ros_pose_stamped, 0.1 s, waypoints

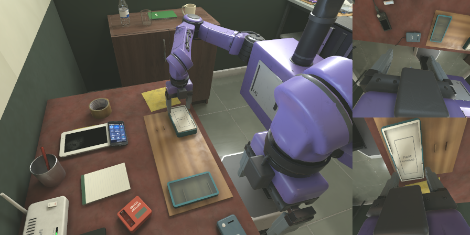R 418 -131 69, 0 -1 -100, 100 7 0, 73. L 401 371 301, 0 0 -100, 0 -100 0, 94. Base. Camera 577 484 643, -17 -69 -71, -97 23 1
right_pose: {position: {x: 0.4178, y: -0.1314, z: 0.0694}, orientation: {x: 0.680, y: 0.733, z: -0.003, w: 0.003}}
right_gripper: {position: 0.0729}
left_pose: {position: {x: 0.4008, y: 0.3705, z: 0.3008}, orientation: {x: -1.000, y: 0.000, z: 0.000, w: 0.000}}
left_gripper: {position: 0.0940}
base: {forward: 0.0000, left: 0.0000, turn_left: 0.000}

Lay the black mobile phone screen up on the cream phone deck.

right_pose: {position: {x: 0.4615, y: -0.1238, z: 0.1010}, orientation: {x: 0.680, y: 0.733, z: -0.003, w: 0.004}}
left_pose: {position: {x: 0.4010, y: 0.3700, z: 0.3010}, orientation: {x: -1.000, y: 0.000, z: 0.000, w: 0.000}}
base: {forward: 0.0006, left: 0.0000, turn_left: 0.001}
